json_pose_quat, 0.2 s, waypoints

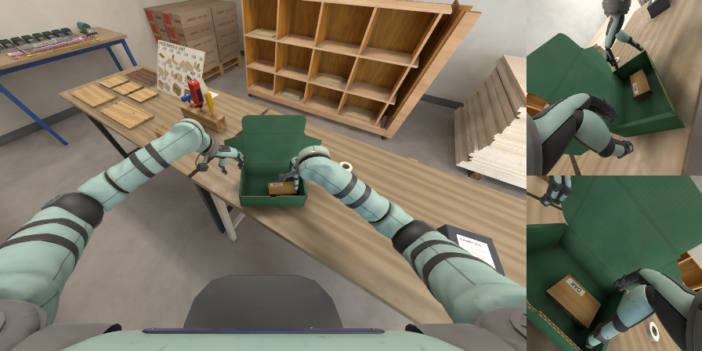R 479 -108 116, 0 0 -100, 100 3 0, 81, tips 12 -9 104, 18 86 105, 3 88 105. L 500 110 136, 0 0 -100, -50 87 0, 44, tips 12 -11 105, 17 -67 105, 4 -68 105. Base. Head 0 49. Camera 94 2 609, 62 0 -78, 0 -100 0
{"right": {"position": [0.479, -0.108, 0.116], "rotation": [0.002, 0.696, 0.718, 0.002], "gripper": 0.081, "thumb": [0.012, -0.009, 0.104], "index": [0.018, 0.086, 0.105], "middle": [0.003, 0.088, 0.105]}, "left": {"position": [0.500, 0.110, 0.136], "rotation": [0.002, 0.258, -0.966, 0.000], "gripper": 0.044, "thumb": [0.012, -0.011, 0.105], "index": [0.017, -0.067, 0.105], "middle": [0.004, -0.068, 0.105]}, "base": [0.000, 0.000, 0.000], "head": [0.001, 0.854]}

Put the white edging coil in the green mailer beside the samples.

{"right": {"position": [0.464, -0.154, 0.118], "rotation": [-0.001, 0.688, 0.725, 0.000], "index": [0.018, 0.087, 0.105]}, "left": {"position": [0.499, 0.109, 0.136], "rotation": [0.002, 0.258, -0.966, -0.001], "gripper": 0.043, "middle": [0.004, -0.068, 0.106]}}
